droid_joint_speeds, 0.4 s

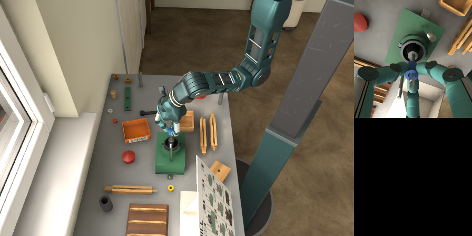R joints -69 -11 122 -24 -79 -143, 219 248 194, -1 1 -100, -86 -50 0, 14, tips 0 -17 152, 12 7 152, -13 8 152. Torso joints 831. Base. Camera -158 759 1042, 36 -52 -78, -80 -60 3

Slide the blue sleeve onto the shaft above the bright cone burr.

[0.00, -0.04, -0.29, -0.04, 0.30, 0.14, 1.00, 0.000, 0.000, 0.000, 0.000, 0.000, 0.000, 0.000, 0.000, 0.000, 0.000, 0.000, 0.000, 0.000]
